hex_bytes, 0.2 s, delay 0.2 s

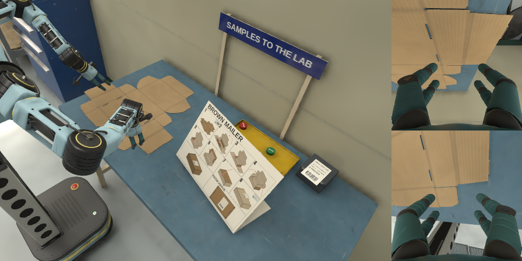R -224 865 744, -14 96 24, 58 27 -77, 74, tips 19 -47 132, 19 43 133, -19 43 133, -19 -43 133. L -440 858 1107, 36 86 36, -70 -1 72, 73, tips 19 47 132, 19 -43 133, -19 -43 133, -19 43 133. Base. Camera 956, 4 73 68, 100 -6 0

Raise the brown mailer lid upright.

7DF8C08A96E17D078D36180080080080080080080080080080080080068C94498380D8E07FF387800800800800800800800800800800800800800800800
